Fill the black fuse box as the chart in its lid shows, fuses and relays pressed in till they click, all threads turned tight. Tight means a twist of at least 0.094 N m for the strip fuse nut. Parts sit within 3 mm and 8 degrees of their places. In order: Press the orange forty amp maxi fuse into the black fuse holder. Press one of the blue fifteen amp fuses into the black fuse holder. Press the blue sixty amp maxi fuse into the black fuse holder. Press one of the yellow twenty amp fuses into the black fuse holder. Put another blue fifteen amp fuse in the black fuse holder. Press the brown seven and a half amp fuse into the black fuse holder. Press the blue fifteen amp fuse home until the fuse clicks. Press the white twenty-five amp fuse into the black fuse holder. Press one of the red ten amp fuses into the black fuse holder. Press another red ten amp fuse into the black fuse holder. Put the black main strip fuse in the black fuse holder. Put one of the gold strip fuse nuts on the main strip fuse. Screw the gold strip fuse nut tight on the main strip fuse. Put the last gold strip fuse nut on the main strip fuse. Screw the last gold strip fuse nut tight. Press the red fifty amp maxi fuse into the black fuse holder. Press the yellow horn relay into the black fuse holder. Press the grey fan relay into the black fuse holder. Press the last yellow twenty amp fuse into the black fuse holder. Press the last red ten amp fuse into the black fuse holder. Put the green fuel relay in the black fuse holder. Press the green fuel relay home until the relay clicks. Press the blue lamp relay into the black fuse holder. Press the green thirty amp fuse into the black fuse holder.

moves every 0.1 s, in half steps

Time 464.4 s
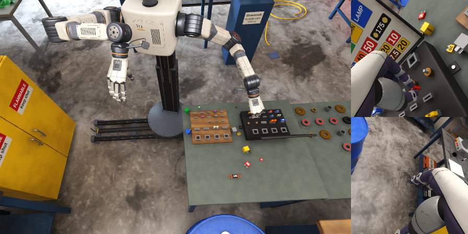C559 R448659388500600500477500403096t515488623i521606624m504606625r487607622l472604602e376623443 L619760408526596496496506600000t515461624i516446625m507455562r490457556l478458550e588704513

L586500512
L586500512
L579502511500500500500
L556510508
L530518504
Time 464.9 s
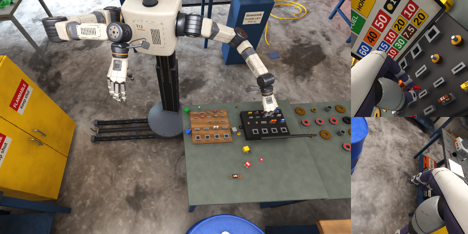C559 R448659388500600500477500403096t515488623i521606624m504606625r487607622l472604602e376623443 L638761410526596496496506600000t515461624i516446625m507455562r490457556l478458550e594697510

L512516502
L503506500
hold
L499500502
hold
hold
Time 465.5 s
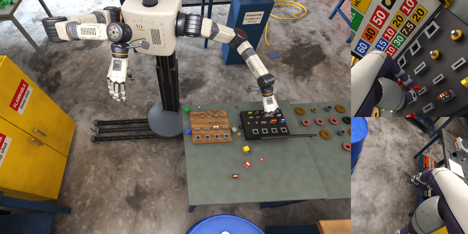C559 R448659388500600500477500403096t515488623i521606624m504606625r487607622l472604602e376623443 L638763411526596495496506600000t515461624i516446625m507455562r490457556l478458550e594697509

L502508501502496501500
L502516501500494503500
L500518503
L499516504
hold
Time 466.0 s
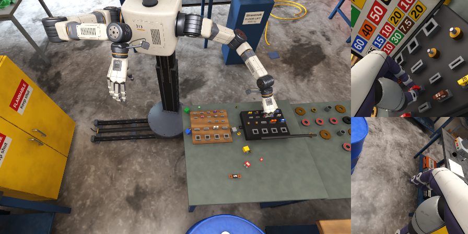C559 R448659388500600500477500403096t515488623i521606624m504606625r487607622l472604602e376623443 L639766411525597496493506600000t515461624i516446625m507455562r490457556l478458550e593699508

L502508504503500500500
hold
hold
L505510504t503487495i503514494
L509512505t503486495i503516494
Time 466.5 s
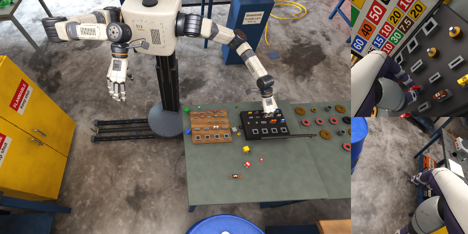C559 R447659388500600500477500403096t515488623i521606624m504606625r487607622l472604602e376623443 L639766411526597496494505600000t515461624i516446625m507455562r490457556l478458550e594698508

L508512506i503516493
hold
L499512504
L493512505
L493512505
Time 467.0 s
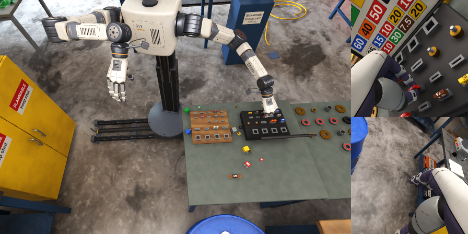C559 R447659388500600500477500403096t515488623i521606624m504606625r487607622l472604602e376623443 L639766411526597496493506600000t516460623i518446625m507455562r490457556l478458550e594699508

L495512506
hold
hold
L493514505
L491514505
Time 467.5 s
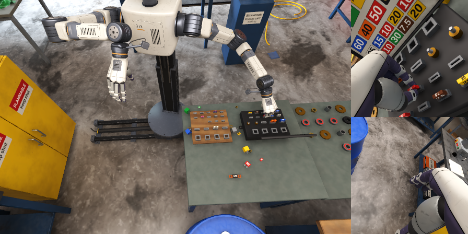C559 R447659388500600500477500403096t515488623i521606624m504606625r487607622l472604602e376623443 L638766411526596496493506600000t515460623i518445625m507455562r490457556l478458550e593699508

hold
Lt505487495i501517493
L505514504
L512512505
hold
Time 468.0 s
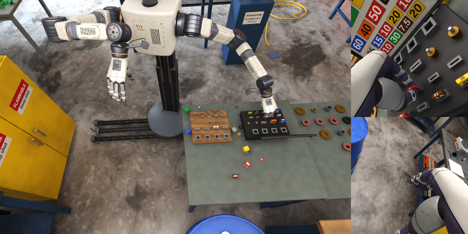C559 R447659388500600500477500403096t515488623i521606624m504606625r487607622l472604602e376623443 L639766411526597496494506600000t515460623i516445625m507455562r490457556l478458550e593699508

hold
L505512504
hold
L505510504
L502504501500500500500t505487496i503515494
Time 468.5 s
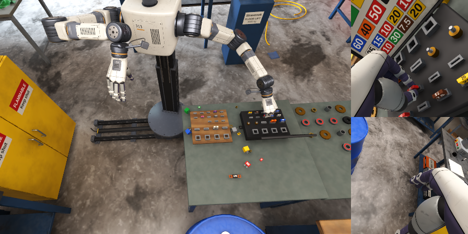C559 R447659388500600500477500403096t515488623i521606624m504606625r487607622l472604602e376623443 L639766411525597496494506600000t515460623i516446625m507455562r490457556l478458550e594699508

L500498500t504491497i502511496
L500498500t501497499i500504499
Lt499501500i499499500
L500500500t499503500i499497500
Lt500504500i499495500
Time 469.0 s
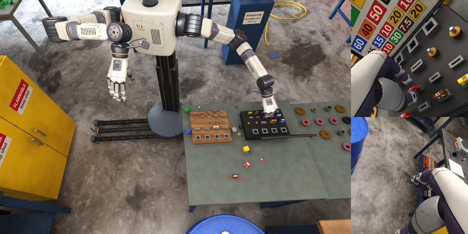C559 R448659388500600500477500403096t515488623i521606624m504606625r487607622l472604602e376623443 L639766411525597496494506600000t514463624i516444625m507455562r490457556l478458550e594699508

Lt501506500i499494500m500501505r500502504l500501504
Lt501504500m500501504r500501503l500501503
Lm499501507r500502507l501502506
L500496500m499500504r500501504l501501502
L500482500497496500500t500501501m500499504r500500504l501502503
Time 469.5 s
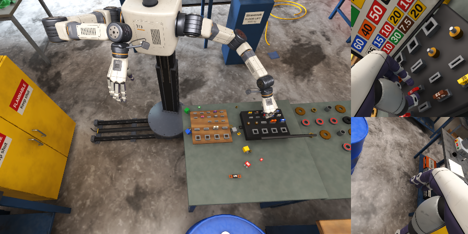C559 R448659388500600500477500403096t515488623i521606624m504606625r487607622l472604602e376623443 L639766411525597496494506600005t515468624i515438626m506456569r490459562l478460556e594698508

L500472500496490502500m500500502r500500502l501501503
L499478502495472506500m500500502r500500502l500500503
L500488500492454509500t500494500i501506500m500501504r500501503
L501494498490444512500l500500501
L503494497490438512500
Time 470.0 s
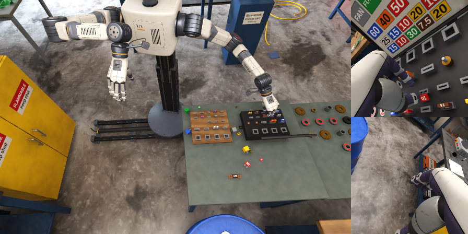C559 R448659388500600500477500403096t515488623i521606624m504606625r487607622l472604602e376623443 L639761411520598497464510593000t515465625i516442626m506456574r490460566l478461559e588706510

L501494498490436512500t500495498i500505498m499500500r500500499
L501494498491436511500t500500499i500501500r499500500
L501494498493436512500t499500500
L501494498495434512500t500501501
L501496498495436512500m501500500
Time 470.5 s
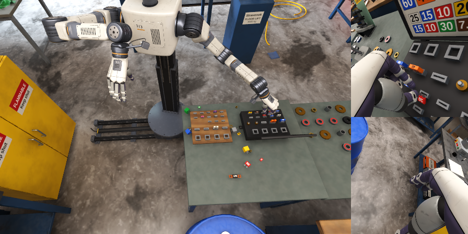C559 R448659388500600500477500403096t515488623i521606624m504606625r487607622l472604602e376623443 L639759411510599498417510555000t515462624i516444626m506456574r489460566l479461559e576722499

L501496498498436512500r501500500
L503496500501436511500
L501496498499440510500
L501502498501454508500
L501508498502470504500
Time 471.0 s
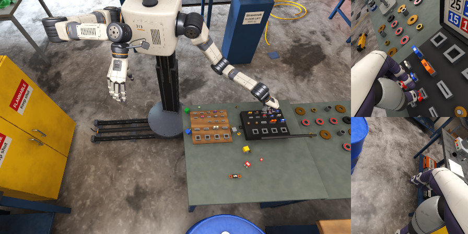C559 R448659388500600500477500403096t515488623i521606624m504606625r487607622l472604602e376623443 L639759411501600499400501504000t515462624i516444626m507456574r490460566l479461559e570727483

L501506498502484501500
hold
hold
L499498510492500501500t500504500i500497500
L500498518479500501500
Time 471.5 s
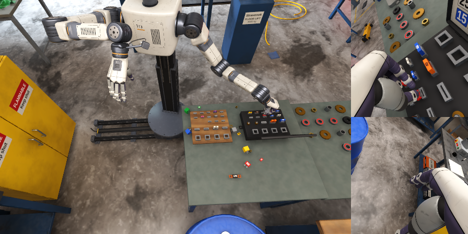C559 R448659388500600500477500403096t515488623i521606624m504606625r487607622l472604602e376623443 L639759411500600498400500497000t515463624i516444626m507456574r490460566l479461559e569727481

L500496531463500501500
L500494541452500499500e453524575
L500494547447500498500e445524582
L501496545449500499500
L500508534460498501500
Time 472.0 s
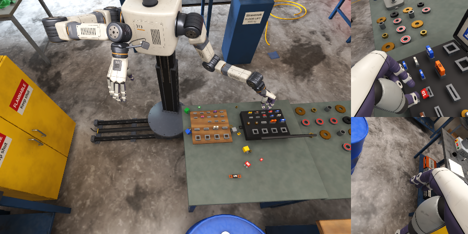C559 R448659388500600500477500403096t515488623i521606624m504606625r487607622l472604602e376623443 L639758420501590457400500497002t515466624i516441626m507456574r490460566l479461559e557733499

L502518520474498500500
L501514508
hold
L500502500500500500500
L500502500
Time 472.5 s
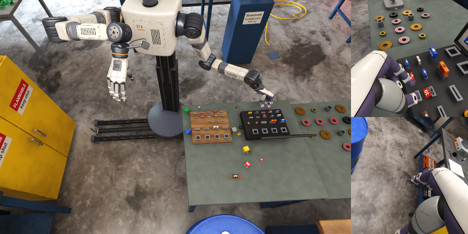C559 R448659388500600500477500403096t515488623i521606624m504606625r487607622l472604602e376623443 L639760422502585447400500496002t515466624i516441626m507456574r490460566l479461559e552734502

L500502497
L500508487
L501516477
L501526467
L501532467498502499500
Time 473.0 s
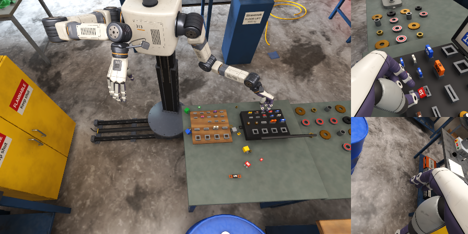C559 R448659388500600500477500403096t515488623i521606624m504606625r487607622l472604602e376623443 L639763418502585447400500496002t515466624i516441626m507456574r490460566l479461559e552735498

L501530480
L501524493500500500500
hold
L499504502i499499500
Lt500495500i499500500
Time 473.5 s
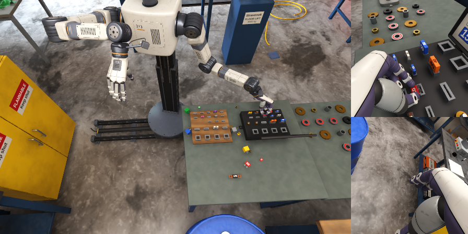C559 R447659388500600500477500403096t515488623i521606624m504606625r487607622l472604602e376623443 L639768415502585447400500497002t515466624i516441626m507456574r490460566l479461559e552735496

hold
L500504500t500495500i500501500
Lt500494500
Lt500493500
Lt500495499i501504499
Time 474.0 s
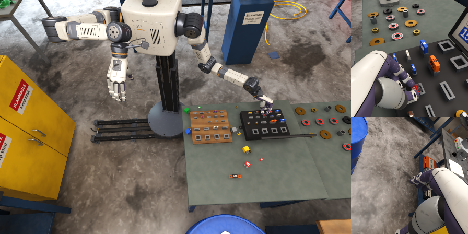C559 R447659388500600500477500403096t515488623i521606624m504606625r487607622l472604602e376623443 L639768416502585447400500497000t515463626i516440626m507456574r490460566l479461559e552735496

Lt501490496i502510497m500500499r500500499l500499499
Lt501485494i503515495m500500497r500500497l501500497
Lt500490496i501512496l501500497
L500494497t500488496i501512496m500500497r500500497l501500497
L500484497t501487495i502513495m500500497r500500497l500500498
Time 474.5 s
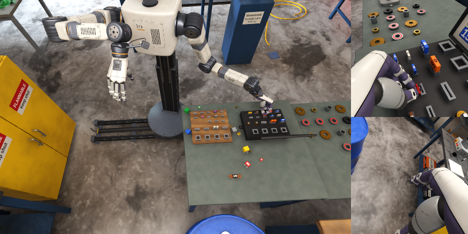C559 R448659388500600500477500403096t515488623i521606624m504606625r487607622l472604602e376623443 L639767416502585447400500497000t515459624i516445625m507456571r491460563l479461556e552735496

L501470498m500500497l500500498
L501464498t502489496i502510496m500500497r500500497l500499498
L500474500t502488496i502511496m500500497l501499498
Lm500500497r499500497l500499498
Lm500500497r499499498l500499498
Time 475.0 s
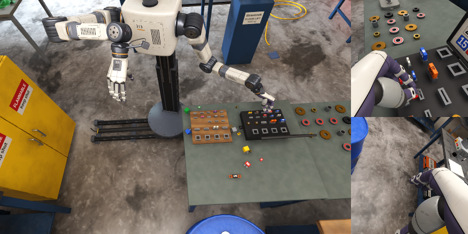C559 R448659388500600500477500403096t515488623i521606624m504606625r487607622l472604602e376623443 L639761415502585447400500497000t515456624i518447625m507456566r491460559l479460553e553735496

Lt502488495i501512495m500500497
L502500501503500500500r500499499
L502490510513500500500t501493497i500507497m500500501r500500501l500500501
L503482518523500501500t501503500i500499500m500500507r500500504
L505488519526500500500t500509500i499493501m500500506r500501504l500501505
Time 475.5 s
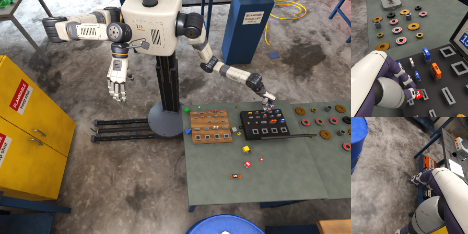C559 R448659388500600500477500403096t515488623i521606624m504606625r487607622l472604602e376623443 L640759418502589454400500497000t515458624i516447625m507456566r490459559l478459553e556734496

L504500517523498501500t500509500i499493501r500501507
L502504510513498500500m500500502
L500502503504500501500t500503501m499500502r500499503l500500502e509494505
Lm499500502r500499501l500500502
Lm500500502
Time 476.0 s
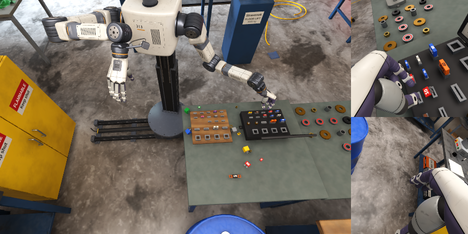C559 R448659388500600500477500403096t515488623i521606624m504606625r487607622l472604602e376623443 L640760420501593464400500496003t514467624i516440626m506456572r490460565l478460558e559732497

L500504497m500500502
L501518483501500498500m500500502
L503532469l501501501
L503538471t500499500
L500538484
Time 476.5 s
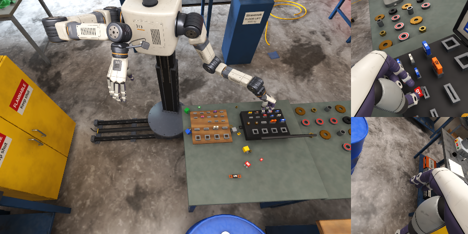C559 R448659388500600500477500403096t515488623i521606624m504606625r487607622l472604602e376623443 L640764416502594465400500496003t515467625i516440626m506456574r490459566l479461559e559733493

L498522496
hold
hold
Lt501495499i501505499
Lt501492498i501508498m500500498r500500498l500499498
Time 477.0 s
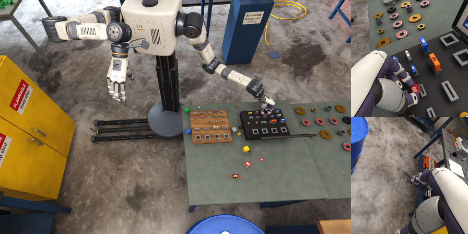C559 R447659388500600500477500403096t515488623i521606624m504606625r487607622l472604602e376623443 L640768415502593464400501496002t515465624i516439626m506456574r490459566l479461559e558733492

L500498500m500500497r500500497l500500497
L500488500m500500497
L501478498t501494498i501506498m500500497r500500497l500500498
L501464498t500495498i501505498m500500497r500500497l500499498
L500468500t500495498i501505498m500500497l501499498
